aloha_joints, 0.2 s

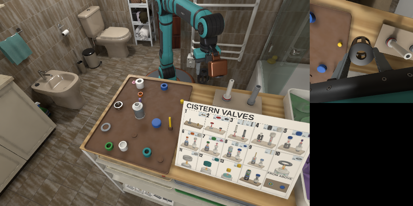R joints -9 2 85 0 93 11, 667 93 198, 0 -1 -100, 3 100 -1, 53. Base. Camera 1304 -191 737, -67 2 -74, 15 98 -11
[-0.155, 0.035, 1.488, -0.006, 1.617, 0.187, 0.48, 0.000, 0.000, 0.000]

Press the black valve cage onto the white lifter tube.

[-0.230, 0.110, 1.347, 0.002, 1.686, -0.060, 0.39, 0.000, 0.000, 0.000]
